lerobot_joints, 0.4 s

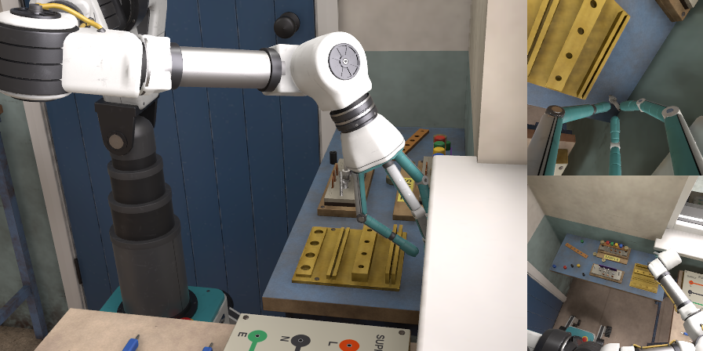R joints 111 74 -116 115 69 -59 47, 642 -414 66, 44 0 -90, 90 0 44, 18, tips 0 -15 199, 14 7 200, -13 8 200. Torso joints 278. Base. Camera 668 -1287 569, -25 88 -41, 97 25 -7
{"j1.pos": 110.7, "j2.pos": 73.9, "j3.pos": -116.3, "j4.pos": 115.0, "j5.pos": 69.2, "j6.pos": -58.8, "j7.pos": 47.4, "grip.pos": 10, "thumb_x.pos": 0.0, "thumb_y.pos": -15.1, "thumb_z.pos": 199.5, "index_x.pos": 13.5, "index_y.pos": 7.4, "index_z.pos": 199.5, "middle_x.pos": -13.5, "middle_y.pos": 7.6, "middle_z.pos": 200.1, "t1.pos": 278.3, "forward.pos": 0.0, "left.pos": 0.0, "turn_left.pos": 0.0}

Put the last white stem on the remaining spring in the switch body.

{"j1.pos": 108.4, "j2.pos": 72.3, "j3.pos": -116.8, "j4.pos": 113.1, "j5.pos": 67.7, "j6.pos": -56.5, "j7.pos": 48.3, "grip.pos": 10, "thumb_x.pos": 0.0, "thumb_y.pos": -15.2, "thumb_z.pos": 199.5, "index_x.pos": 12.8, "index_y.pos": 7.3, "index_z.pos": 199.4, "middle_x.pos": -13.6, "middle_y.pos": 7.6, "middle_z.pos": 200.0, "t1.pos": 278.3, "forward.pos": 0.1, "left.pos": 0.0, "turn_left.pos": 0.0}
